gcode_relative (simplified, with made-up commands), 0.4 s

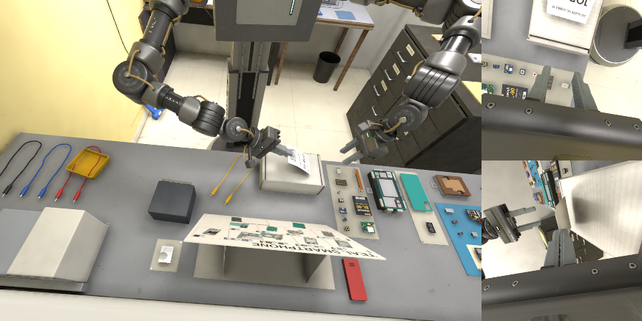R 531 41 1002, 16 89 -42, -7 -42 -91, 0. L 558 234 1008, -6 -33 -94, -99 17 0, 35. Base. Camera 929 -205 1584, -54 12 -83, 11 99 7

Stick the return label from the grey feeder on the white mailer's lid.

T1 G91 G1 X-1.6 Y-8.0 Z-30.9
T2 G91 G1 X-5.3 Y-68.5 Z-23.1
